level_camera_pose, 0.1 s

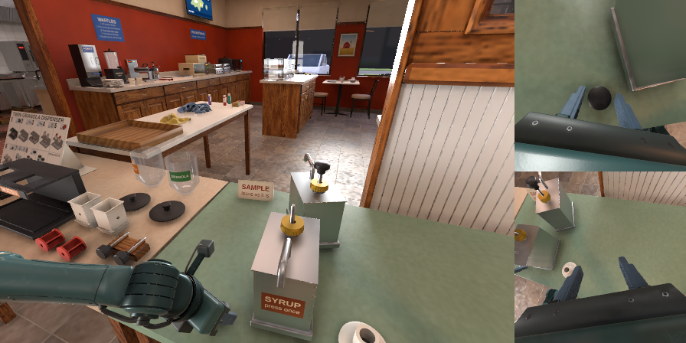R 409 185 206, -6 80 59, 99 0 11, 65. L -78 464 299, 33 85 41, 79 0 -62, 53. Base. Head 11 26. Camera 497, 0 44 90, 100 0 0
R602546301494580559599500511065 L481616325533585541579500438053 B500500500 E500500

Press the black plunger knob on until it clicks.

L481619325
